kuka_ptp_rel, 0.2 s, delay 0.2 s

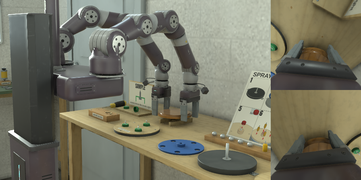R joints -10 68 2 75 -1 35 -92, 551 -107 44, 1 -1 -100, -98 -22 0, 81. L joints -17 51 36 56 -1 38 -60, 514 54 42, -2 1 -100, 98 22 -1, 81. Torso joints 825. Base. Camera -632 -1296 447, 58 79 -17, 81 -59 1

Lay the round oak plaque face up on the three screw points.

R: PTP_REL {A1 -1.00, A2 -6.22, A3 3.56, A4 9.03, A5 -0.04, A6 -6.35, A7 1.05}
R: GRIP(79.8)
L: PTP_REL {A1 -1.53, A2 -7.54, A3 4.82, A4 7.95, A5 0.10, A6 -5.21, A7 1.43}
L: GRIP(80.4)
